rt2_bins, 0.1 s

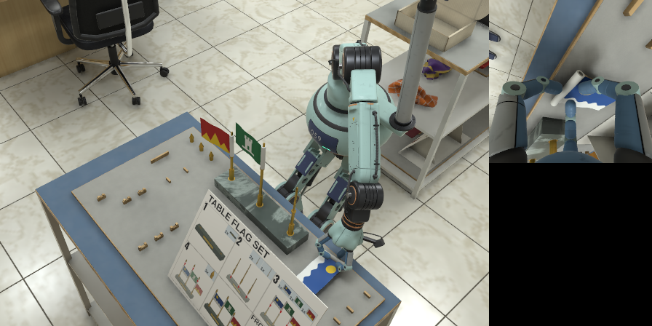R 453 426 871, 23 0 -97, 97 6 23, 28, tips 0 -22 132, 19 11 132, -19 11 133. Base. Camera 1191 853 2137, -45 -51 -73, -76 65 2

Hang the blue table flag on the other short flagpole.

0 133 128 127 128 128 128 204 128 128 128 128 128 128 128 128 128 128 128 128
